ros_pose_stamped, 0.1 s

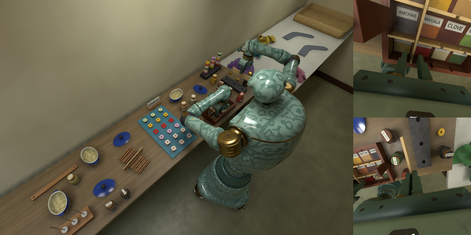R 388 -374 1073, 0 0 -100, 0 -100 0, 4. L 312 -68 922, -5 -1 -100, 1 -100 1, 24. Base. Camera -43 697 1958, 41 -41 -82, -68 -73 2
right_pose: {position: {x: 0.3876, y: -0.3736, z: 1.0729}, orientation: {x: 1.000, y: 0.001, z: 0.001, w: 0.001}}
right_gripper: {position: 0.0038}
left_pose: {position: {x: 0.3121, y: -0.0676, z: 0.9223}, orientation: {x: 1.000, y: 0.004, z: -0.025, w: 0.004}}
left_gripper: {position: 0.0241}
base: {forward: 0.0000, left: 0.0000, turn_left: 0.000}

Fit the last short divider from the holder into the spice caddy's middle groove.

right_pose: {position: {x: 0.3877, y: -0.3737, z: 1.0729}, orientation: {x: 1.000, y: 0.001, z: 0.001, w: 0.001}}
right_gripper: {position: 0.0001}
left_pose: {position: {x: 0.3140, y: -0.0637, z: 0.9650}, orientation: {x: 1.000, y: 0.008, z: -0.025, w: 0.005}}
